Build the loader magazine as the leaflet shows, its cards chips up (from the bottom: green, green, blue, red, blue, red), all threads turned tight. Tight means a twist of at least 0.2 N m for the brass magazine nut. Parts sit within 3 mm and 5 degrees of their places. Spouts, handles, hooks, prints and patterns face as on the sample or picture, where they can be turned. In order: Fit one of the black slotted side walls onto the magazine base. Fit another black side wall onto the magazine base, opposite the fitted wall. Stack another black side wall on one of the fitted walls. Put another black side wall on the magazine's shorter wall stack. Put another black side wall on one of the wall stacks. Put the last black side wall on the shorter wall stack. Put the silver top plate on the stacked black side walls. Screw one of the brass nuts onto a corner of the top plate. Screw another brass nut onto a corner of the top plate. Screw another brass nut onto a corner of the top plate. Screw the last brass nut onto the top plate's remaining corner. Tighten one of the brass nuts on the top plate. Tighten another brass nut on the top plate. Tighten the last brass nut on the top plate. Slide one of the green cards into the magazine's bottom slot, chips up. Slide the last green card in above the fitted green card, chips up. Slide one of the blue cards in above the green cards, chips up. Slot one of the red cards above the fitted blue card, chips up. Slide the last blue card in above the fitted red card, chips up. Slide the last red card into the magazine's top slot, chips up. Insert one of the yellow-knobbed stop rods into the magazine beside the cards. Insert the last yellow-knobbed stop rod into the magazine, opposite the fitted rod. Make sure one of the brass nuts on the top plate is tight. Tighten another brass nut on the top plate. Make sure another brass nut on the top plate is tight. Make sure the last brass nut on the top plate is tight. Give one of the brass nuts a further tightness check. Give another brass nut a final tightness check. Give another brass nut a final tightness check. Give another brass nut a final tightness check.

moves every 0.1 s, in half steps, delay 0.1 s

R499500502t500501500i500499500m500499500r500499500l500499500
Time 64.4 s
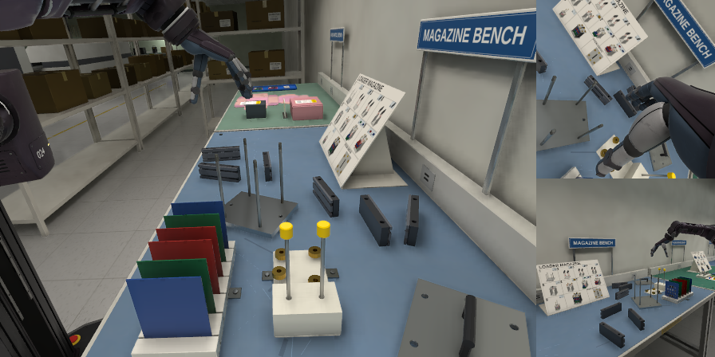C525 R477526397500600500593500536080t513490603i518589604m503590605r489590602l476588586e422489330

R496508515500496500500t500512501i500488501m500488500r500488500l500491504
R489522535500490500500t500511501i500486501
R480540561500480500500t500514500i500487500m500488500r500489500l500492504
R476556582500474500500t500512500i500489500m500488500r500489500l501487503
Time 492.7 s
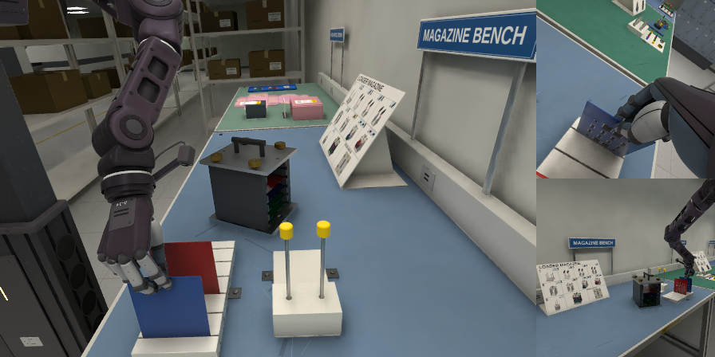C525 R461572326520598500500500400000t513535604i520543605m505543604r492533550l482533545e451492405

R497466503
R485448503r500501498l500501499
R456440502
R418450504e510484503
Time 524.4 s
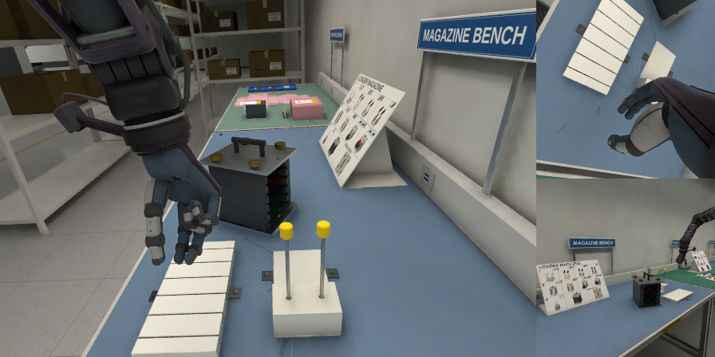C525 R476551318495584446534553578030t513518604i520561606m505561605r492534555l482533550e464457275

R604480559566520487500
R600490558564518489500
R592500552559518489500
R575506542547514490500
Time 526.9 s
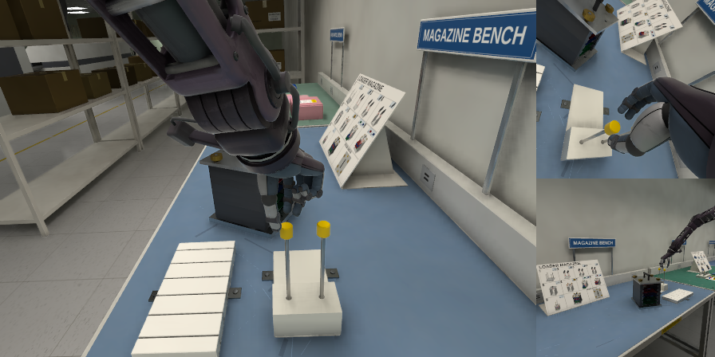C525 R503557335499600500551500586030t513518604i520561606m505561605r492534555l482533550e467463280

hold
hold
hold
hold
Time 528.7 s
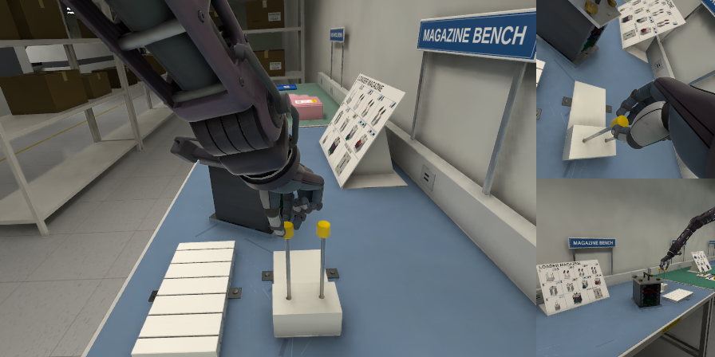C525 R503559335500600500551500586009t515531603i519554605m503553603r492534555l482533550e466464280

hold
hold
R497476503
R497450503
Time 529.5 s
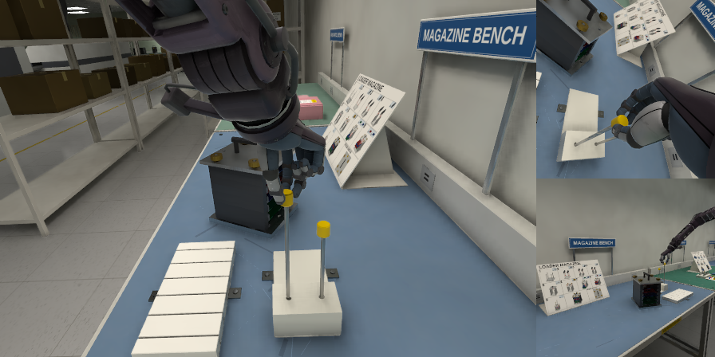C525 R502542336500600500551500586009t515532603i519555605m503553603r492534555l482533550e463456273

R449422585500484500500
R442436603500482500500
R436446610500480500500
R436448610500482500500
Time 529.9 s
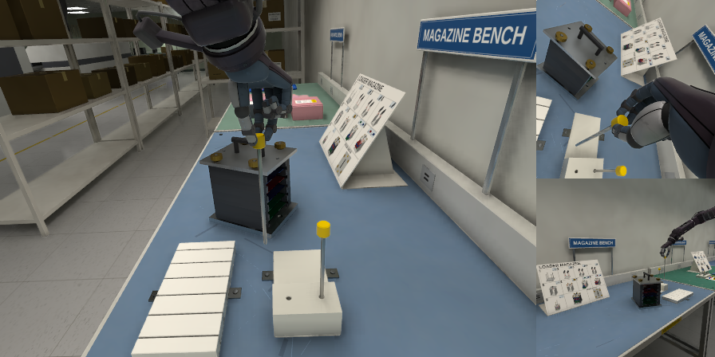C525 R492529353500600500541500591009t515532603i519555605m503553603r492534555l482533550e464455275

R434446612500480500500e539506556
R436446610500480500500
R436446610500480500500
R433446614502480501500
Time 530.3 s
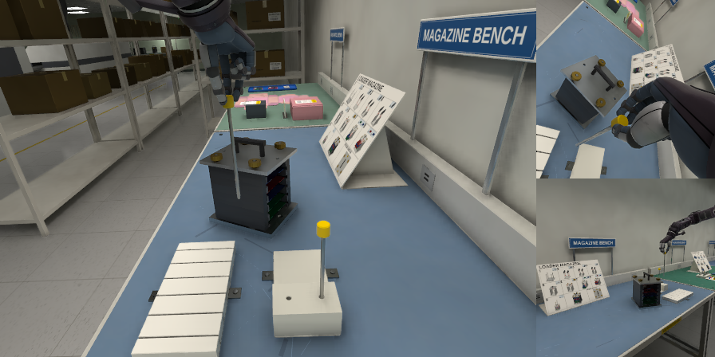C525 R480519374501600500529500596009t515532603i519555605m503553603r492534555l482533550e472457287

R437450615502480501500
R443454617500480500500
R458466624500478500500e530494622
R474478630501478498500e522492626
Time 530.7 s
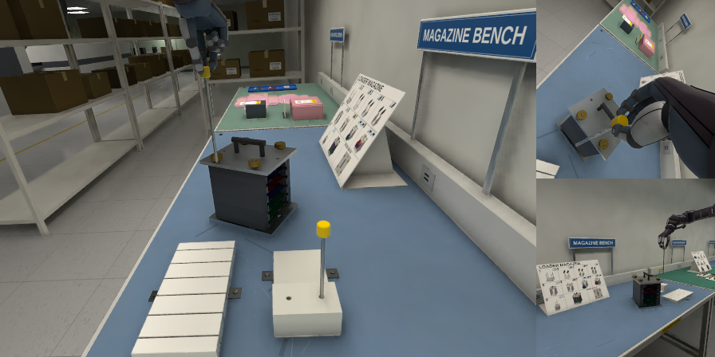C525 R470510396500600500516500599009t515532603i519555605m503553603r492534555l482533550e479457308

R494496628501478498500
R509508617501482498500
R516512592503486500500
R517512561503490500500
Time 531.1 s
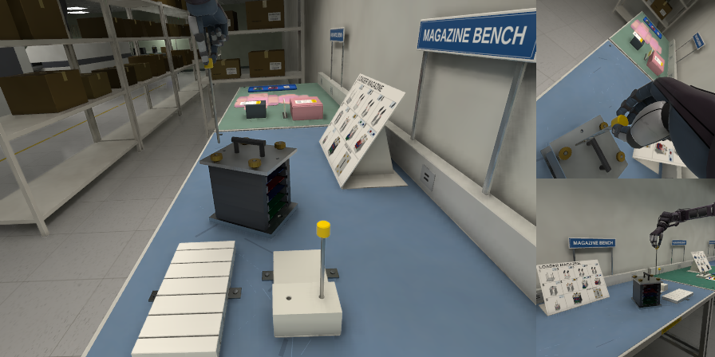C525 R470511418500600500503500600009t515532603i519555605m503553603r492534555l482533550e480457329

R510508529
hold
R497500500
hold
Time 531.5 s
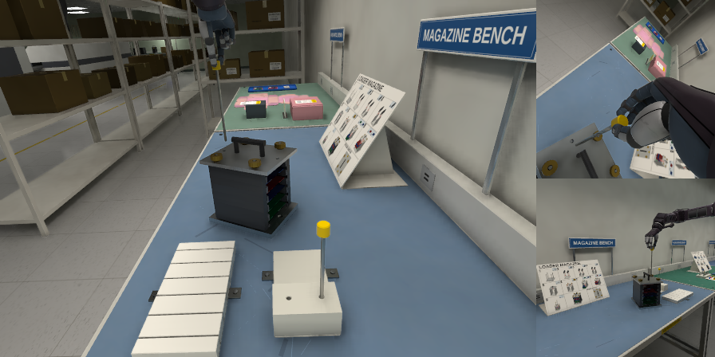C525 R472512422501600501501499600009t515532603i519555605m503553603r492534555l482533550e479458333

hold
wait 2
R497500497
hold
hold
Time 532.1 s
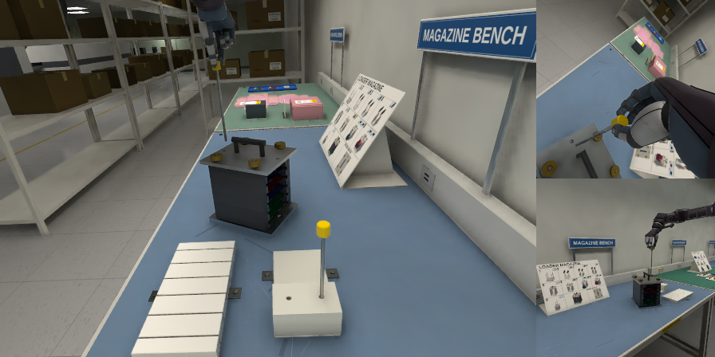C525 R472512422501600501501499600009t515532603i519555605m503553603r492534555l482533550e479458333

hold
R490510505
R485522508502500501500
R484530510503500503500
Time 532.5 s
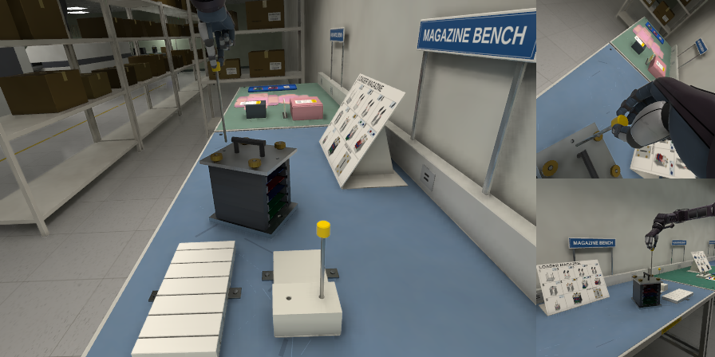C525 R471514423500600501501499600009t515532603i519555605m503553603r492534555l482533550e479459333

R489526507
R495516503
R497506500
hold
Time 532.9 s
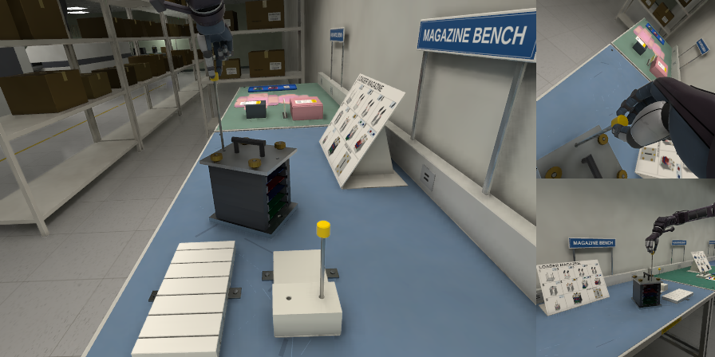C525 R470518424499600503501497600009t515532603i519555605m503553603r492534555l482533550e479462334

hold
R497504500
R497508500
R497508500
hold
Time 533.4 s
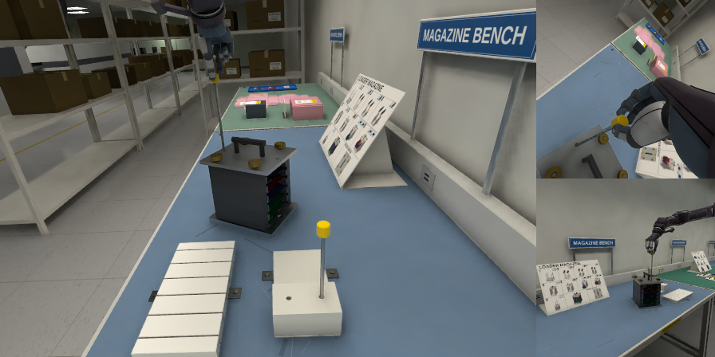C525 R470519424499600503501497600009t515532603i519555605m503553603r492534555l482533550e478462334

hold
R497500500502500501500
R496496502
hold
R496496502501498498500
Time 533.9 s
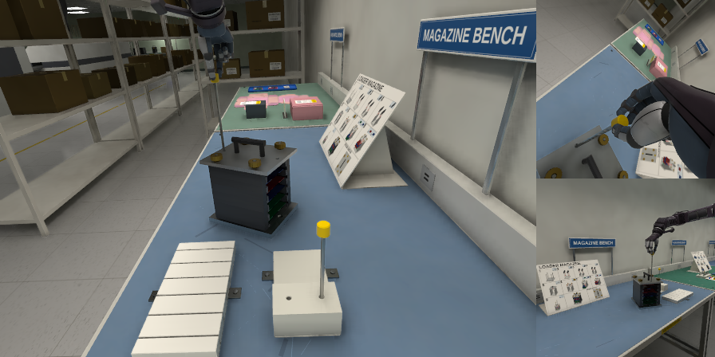C525 R470519424499600503501497600009t515532603i519555605m503553603r492534555l482533550e479462334

R497496500
hold
hold
R496502499499502502500
R497506500
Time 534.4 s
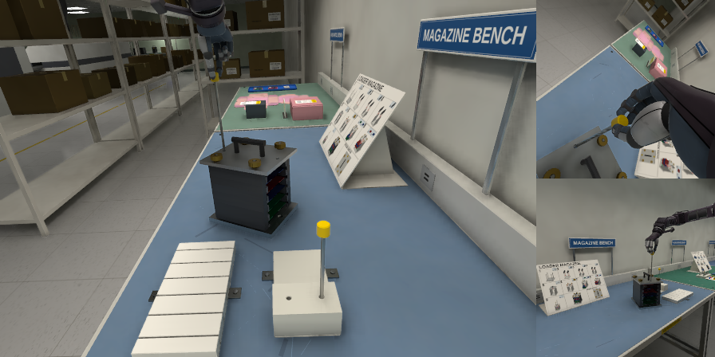C525 R470518424499600504500496600009t515532603i519555605m503553603r492534555l482533550e479462334

R497506500
R497502500498500499500
hold
hold
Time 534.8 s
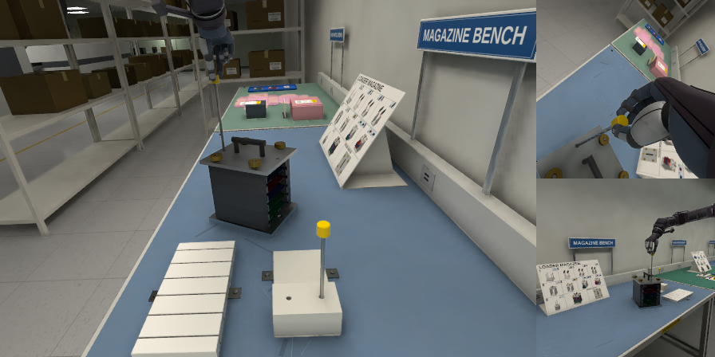C525 R470519424499600503501497600009t515532603i519555605m503553603r492534555l482533550e478463334

hold
R496522499
R497548500e495522506
R497570500e492530506
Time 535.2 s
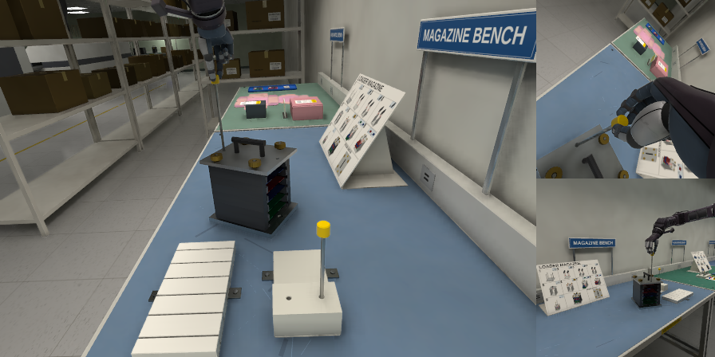C525 R470522423499600503501497600009t515532603i519555605m503553603r492534555l482533550e478465335

R497574500e491534508
R497576500e488540508
R497576500501500498500e487542510
R497574500e485542508
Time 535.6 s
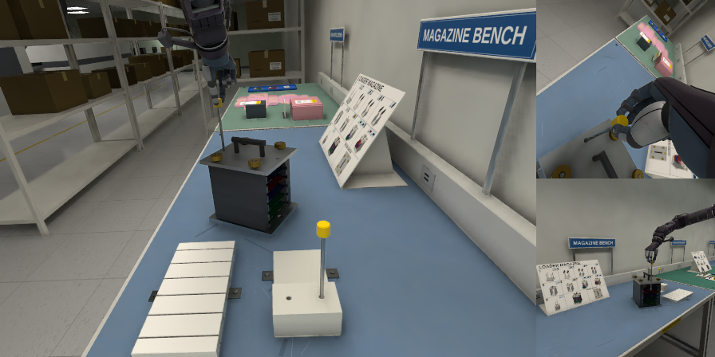C525 R470536424499600503501497600009t515532603i519555605m503553603r492534555l482533550e476472337

R497570497e487536510
R496562499
R497554500
R497546500
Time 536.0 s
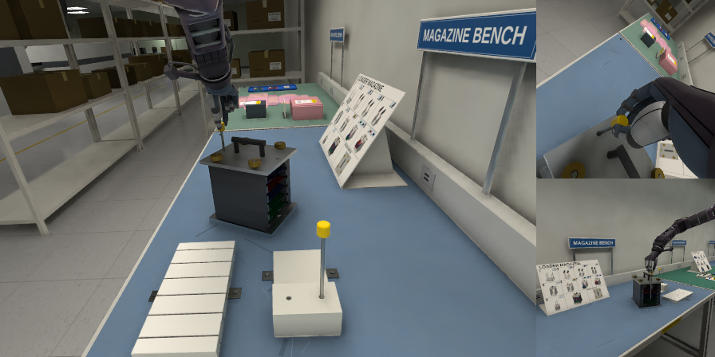C525 R470549424499600503501497600009t515532603i519555605m503553603r492534555l482533550e473478339

R497540500
R498524499
R497510500
hold
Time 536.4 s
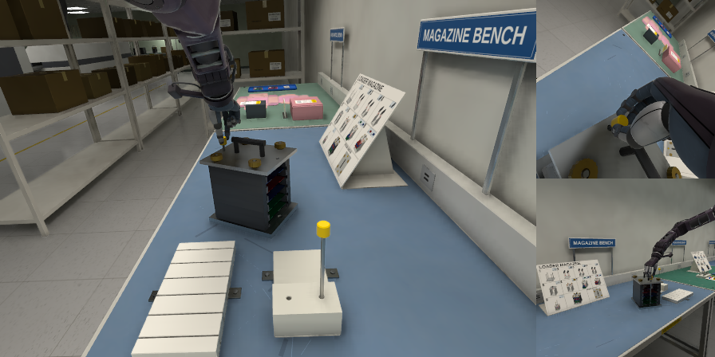C525 R470556423499600503501497600009t515532603i519555605m503553603r492534555l482533550e472481340

hold
hold
R497500500
R499506502
R499510502
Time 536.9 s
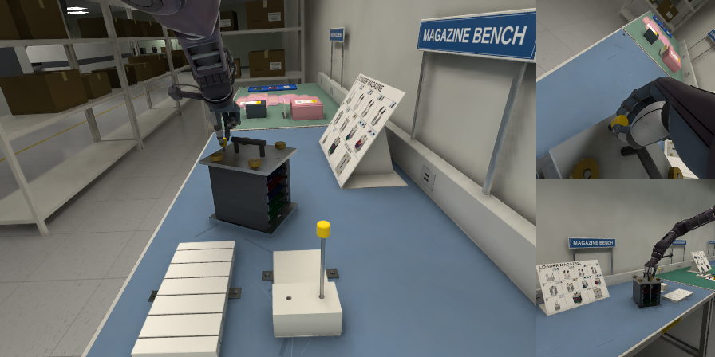C525 R470556424499600503501497600009t515532603i519555605m504553603r492534555l482533550e471481341

R497510500
R497510500
R497510500
R497510500
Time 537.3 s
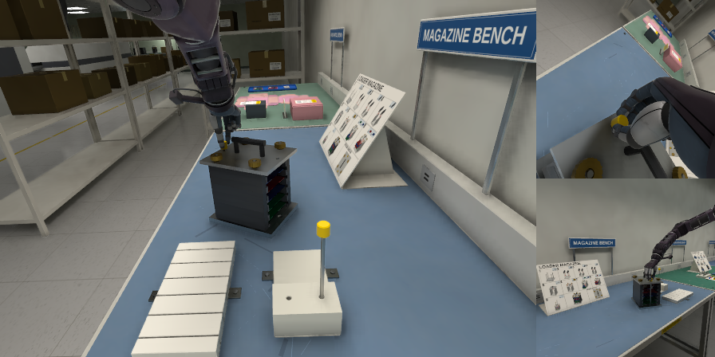C525 R471558424499600503501497600009t515532603i519555605m504553603r492534555l482533550e471482341

hold
hold
hold
Rt500507497i499496499m500496498
Rt500499500i500499500m500499500
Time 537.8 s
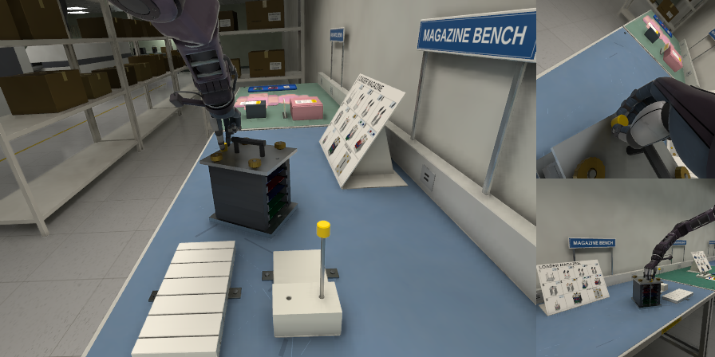C525 R470559424499600503501497600009t515531603i519555605m503553603r492534555l482533550e470483341

Rt500498500i500502500m500502500
Rt500496500i500504500m500504500
Rt500496500i500505500m500505500
Rt500496500
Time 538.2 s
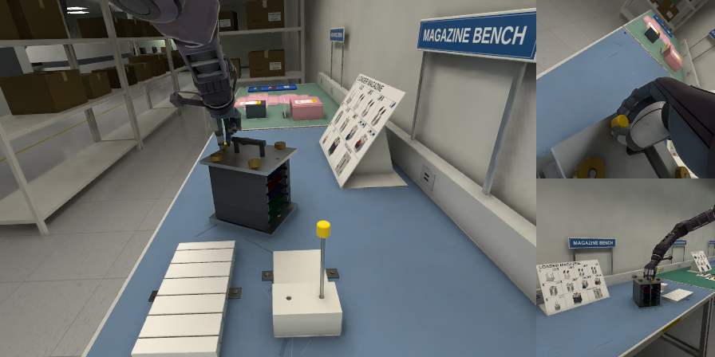C525 R471559424499600503501497600017t515527603i519559605m503557603r492534555l482533550e470483341

Rt499494501i500501500m501501501
Rt499494501m501501502
Rt499495501
Rt499497500m501501501
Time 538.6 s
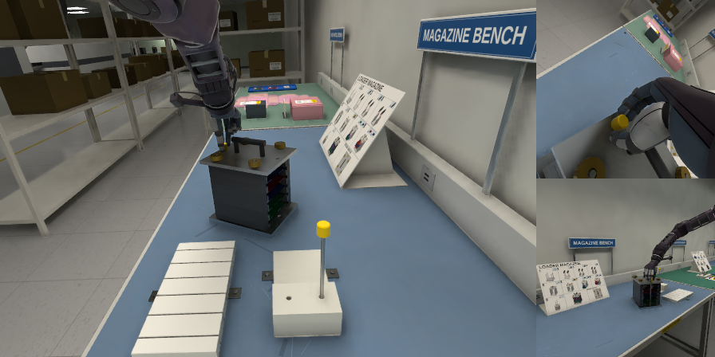C525 R470559424499600503501497600025t514521604i519560605m504559605r492534555l482533550e470483341

R497492500t499498500m501501500
R497478500
R497460500
R497448500i501500500
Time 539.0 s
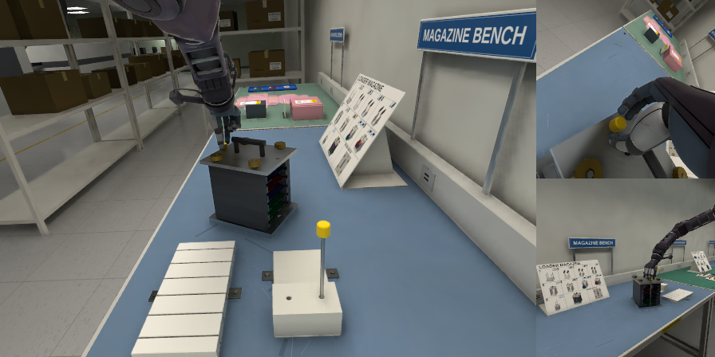C525 R470556424499600503501497600028t513519604i519560605m505560605r492534555l482533550e471481340

R497446500
R497454500
R497468500
hold
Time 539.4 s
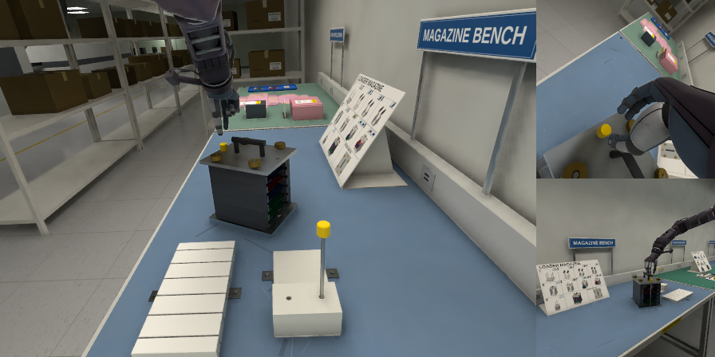C525 R471547424500600503501497600028t513519604i520560605m505560605r492534555l482533550e474477338

hold
R497498500
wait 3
R505496481500506500500t500499500i500501500m500501500
R516494459500514500500
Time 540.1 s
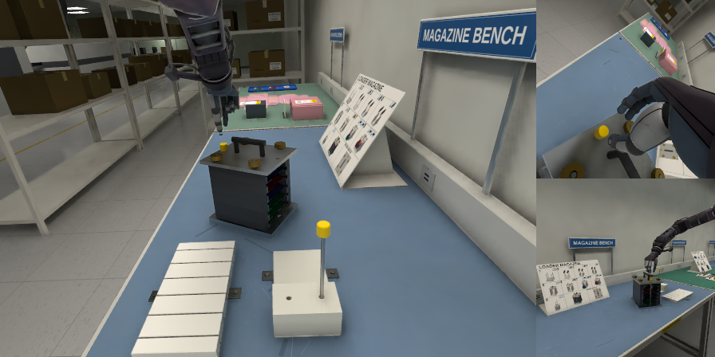C525 R471547424499600503501497600028t513519604i520560605m505560605r492534555l482533550e474477337

R532490428500524500500e514492428
R543488406500532500500
R553488390500538500500
R555492385497540500500
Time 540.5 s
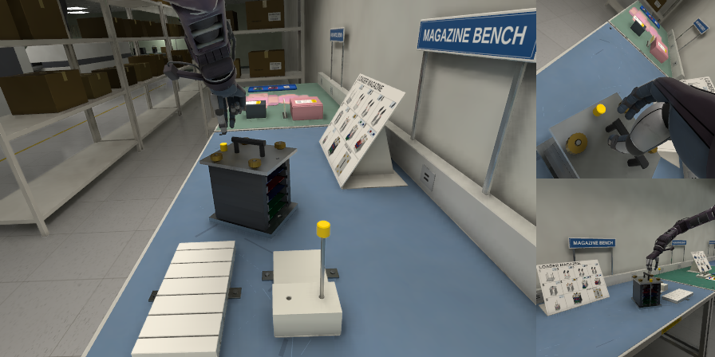C525 R478545410500600503518497598029t513518604i520561605m505561605r492534555l482533550e476476321

R557498383497540500500
R557504383497540500500
R558508382499540502500
R558510382499540502500
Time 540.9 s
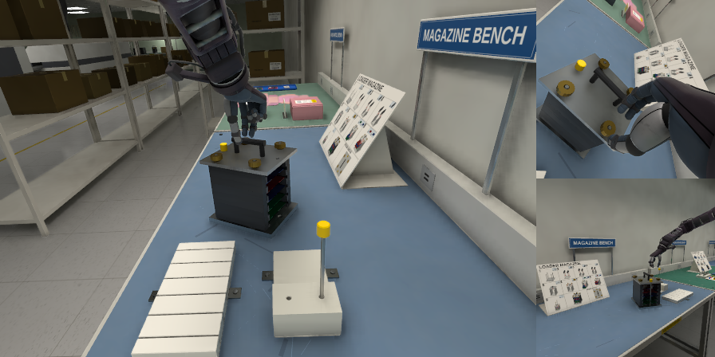C525 R489545388500600502543498590029t513518604i520561605m505561605r492534555l482533550e474474302

R557512380498540499500
R557512383498540499500e480474434
R558512382498540499500
R560512383497540500500
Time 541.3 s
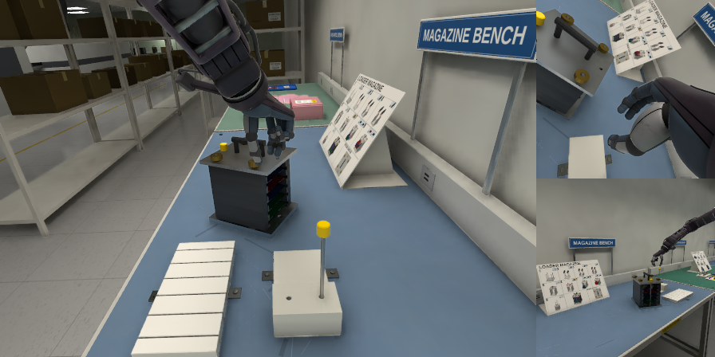C525 R500547365501600502565498576029t513518604i520561605m505561605r492534555l482533550e470469288

R557514383497540500500
R554512389497538500500
R548510402498534499500
R539506423500528500500
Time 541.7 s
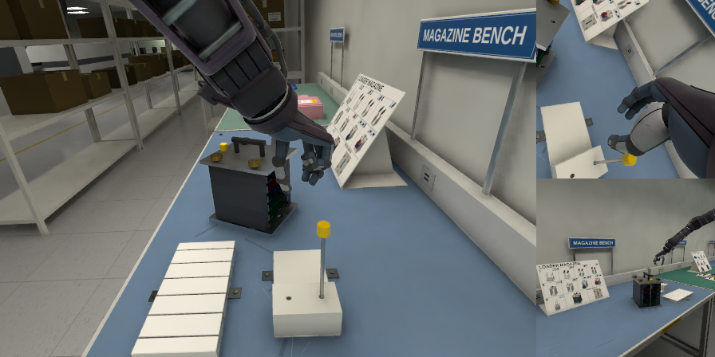C525 R511550343500600500582500557029t513518604i520561605m505561605r492534555l482533550e466466281

R522504456500516500500
R507502482
hold
hold
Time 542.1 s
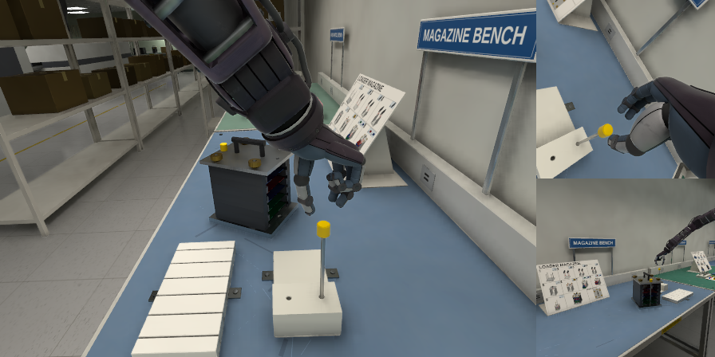C525 R516550335500600501587499549029t513518604i520561605m505561605r492534555l482533550e466465279

hold
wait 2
R499498504
hold
hold
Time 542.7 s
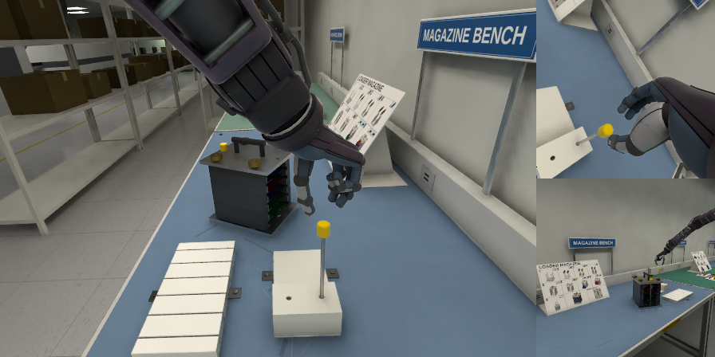C525 R516550335501600500587499549029t513518604i520561605m505561605r492534555l482533550e466465279

hold
R496520502
R496538502499500502500
R496550502
R499542502
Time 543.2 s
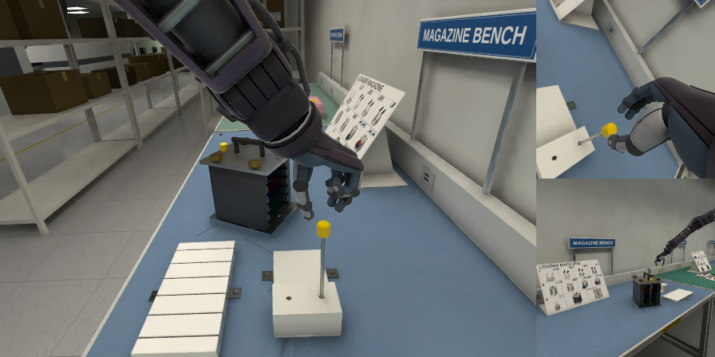C525 R515555335500600500587500549029t513518604i520561605m505561605r492534555l482533550e466468281

R499528502
hold
hold
hold
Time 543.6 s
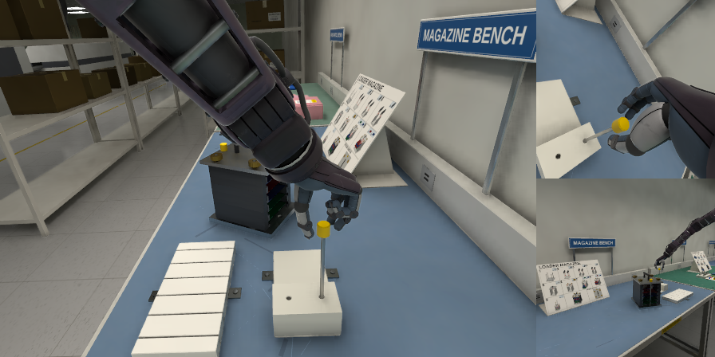C525 R515560335500600500587500549029t513518604i520561605m505561605r492534555l482533550e466471283

hold
hold
hold
R500498500
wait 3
Rt500506500i497497500m498496500
Rt500509500i498495500m498494499
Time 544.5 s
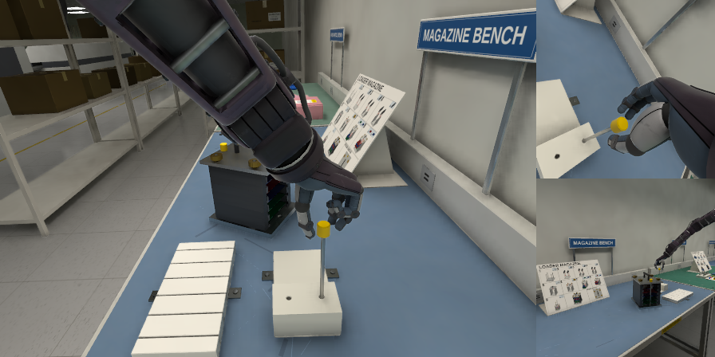C525 R516560335500600500587500549029t513518604i520561605m505561605r492534555l482533550e466471283

Rt501514498i499492499m499493498
Rt502514497i500492498m500493497
Rt502514496i500492498m500493497
Rt502515495m500493497
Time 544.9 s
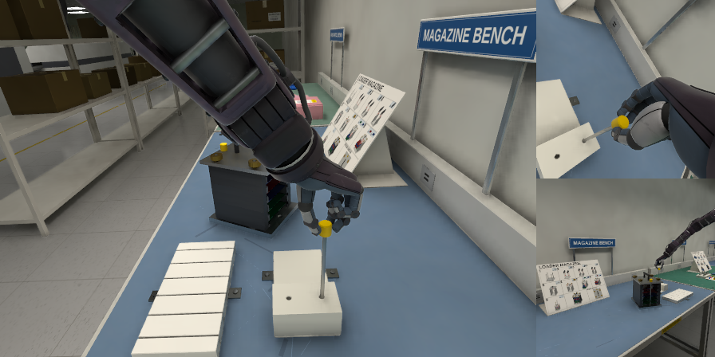C525 R516560335500600500587500549011t514530604i519554605m504553603r492534555l482533550e466471283

Rt501516495i500493498m500493497
Rt501516494
Rt501515494i499492497
Ri499491497
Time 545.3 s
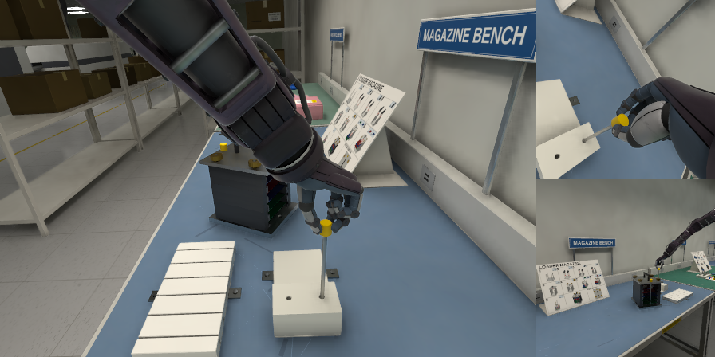C525 R516560335500600500587500549008t514532604i520555605m503551603r492534555l482533550e466471283

hold
hold
R496476502
R496452502
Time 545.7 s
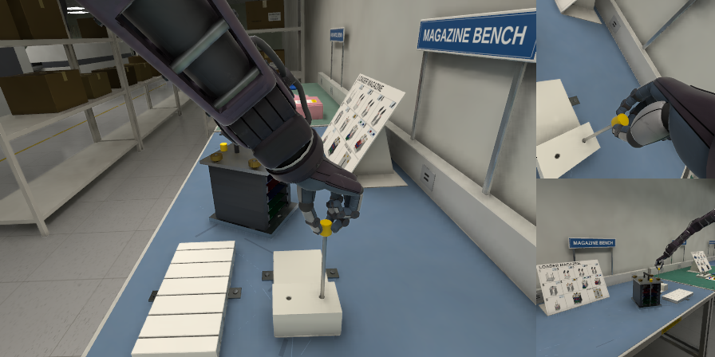C525 R516560335500600500587500549008t514532603i520555605m503551602r492534555l482533550e466470282

R499426502
R496412505
R493406520500496500500
R489408541500492500500
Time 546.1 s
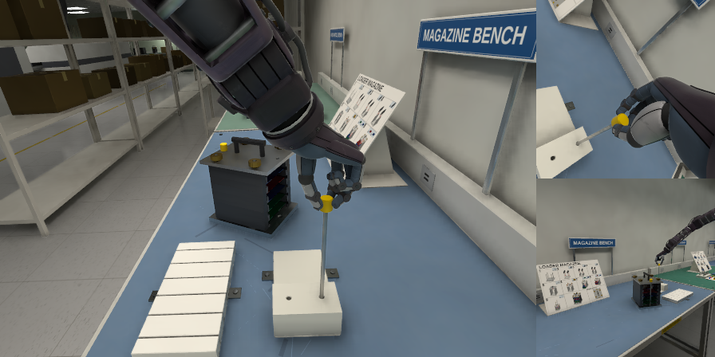C525 R515546335500600500587500549008t514532603i520555605m503551602r492534555l482533550e465462277

R483418570500484500500
R478428594500480500500
R477438608500478500500e525508539
R477442614500476500500e530508549
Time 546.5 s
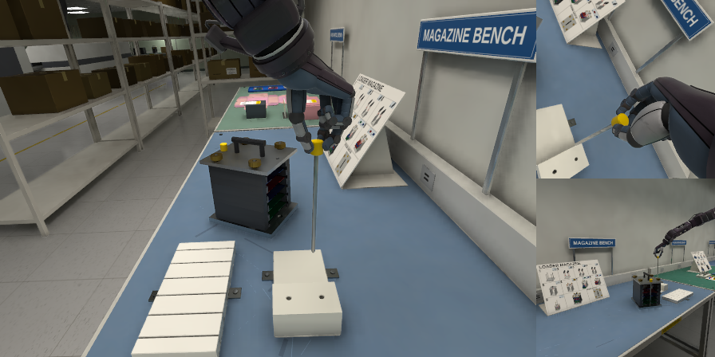C525 R512531349500600500582500558008t514532603i520555605m503551602r492534555l482533550e467461280

R476446616501476498500
R474450617501476498500
R474454617501476498500
R473460619500476500500
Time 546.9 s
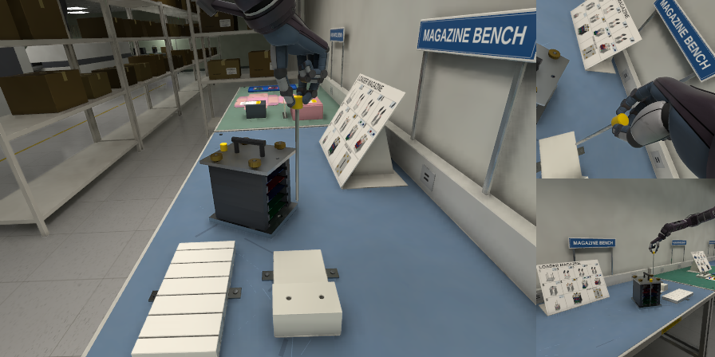C525 R508521370501600500572499570008t514532603i520555605m503551602r492534555l482533550e473463293

R475466620500476500500
R472472623501476498500
R474478617501478498500
R475480607501480498500e513500590
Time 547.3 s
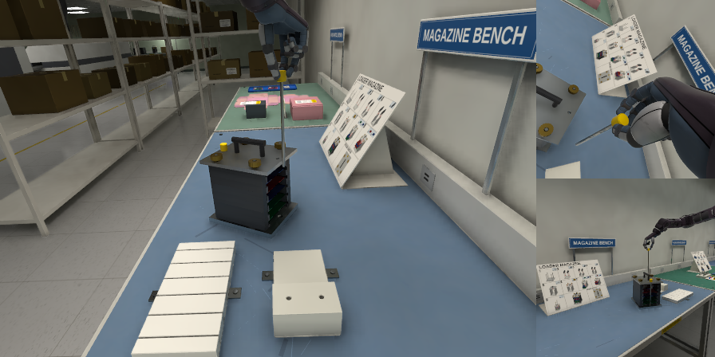C525 R504515393501600501560499580008t514532603i520555605m503551602r492534555l482533550e478466310

R479482587501484498500
R483486564501488498500
R489492535
R494496513
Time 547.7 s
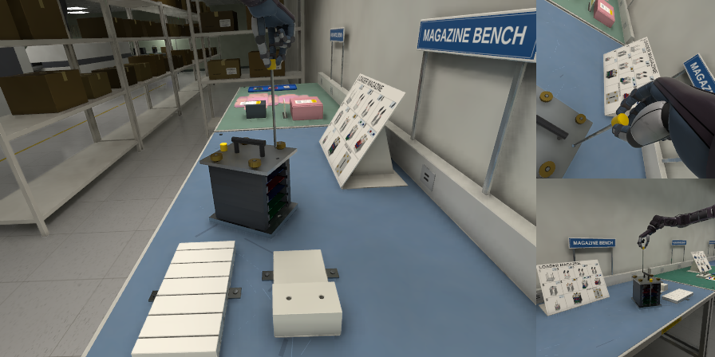C525 R501512409501600501552499586008t514532603i520555605m503551602r492534555l482533550e479465322

hold
hold
hold
R496498502500498500500
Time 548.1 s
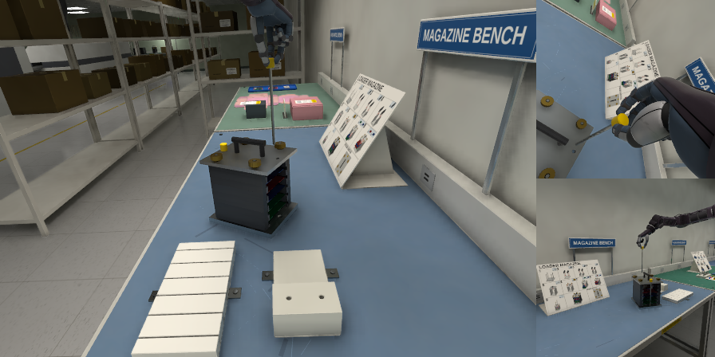C525 R501512409501600501551498586008t514532603i520555605m503551602r492534555l482533550e479465322

R494498500
hold
hold
hold
hold
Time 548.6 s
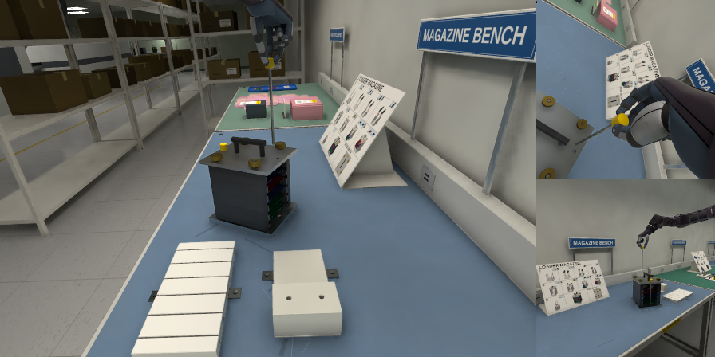C525 R500512409501600501551498586008t514532603i520555605m503551602r492534555l482533550e479465322

R502512488
R505526478503502500500
R507534477
R504530483
R501518493
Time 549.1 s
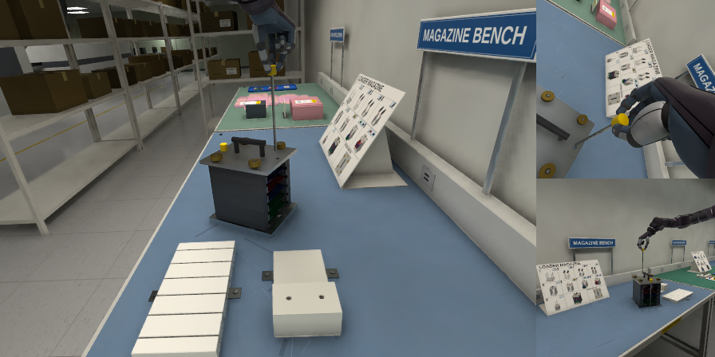C525 R502517406501600502551497586008t514532603i520555605m503551602r492534555l482533550e478468319

hold
R496500502
hold
hold
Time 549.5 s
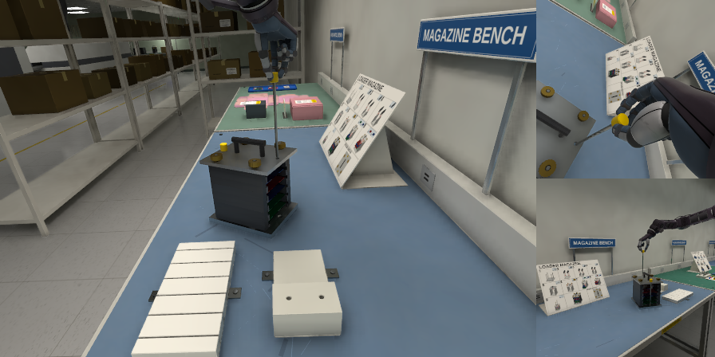C525 R502519406501600502551497586008t514532603i520555605m503551602r492534555l482533550e478468319

R497504500503500500500
R497508500
R497508500
hold
